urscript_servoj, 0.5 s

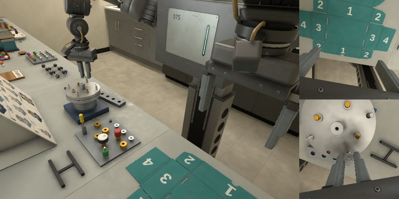R joints 121 49 -123 131 -70 9 -52, 410 -324 154, 0 0 -100, 65 -76 0, 19. L joints -26 139 40 121 -67 37 157, 424 345 323, 0 0 -100, 0 -100 0, 110. Torso joints 752. Base. Camera 697 438 517, -56 -63 -53, -76 65 3
servoj([2.1045, 0.8512, -2.1407, 2.2865, -1.2280, 0.1601, -0.9130]) # right
rq_move(210) # right
servoj([-0.4553, 2.4297, 0.7033, 2.1045, -1.1722, 0.6532, 2.7368]) # left
rq_move(0) # left
set_torso([0.752])
set_base([0.000, 0.000, 0.0000])

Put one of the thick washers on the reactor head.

servoj([2.0781, 0.8504, -2.1451, 2.2855, -1.2193, 0.1322, -0.9137]) # right
rq_move(254) # right
servoj([-0.4561, 2.4297, 0.7027, 2.1031, -1.1722, 0.6531, 2.7354]) # left
set_base([0.000, 0.000, 0.0003])
